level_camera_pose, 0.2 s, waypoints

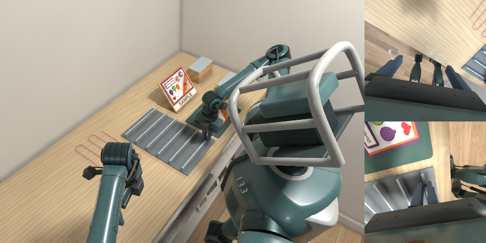R 128 886 776, -1 100 -4, 82 -1 -57, 11. L -132 691 363, 0 100 0, 29 0 96, 110. Base. Camera 920, 2 71 70, 100 -2 0
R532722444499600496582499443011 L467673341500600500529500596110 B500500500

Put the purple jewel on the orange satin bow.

R534718447498600496582499443009
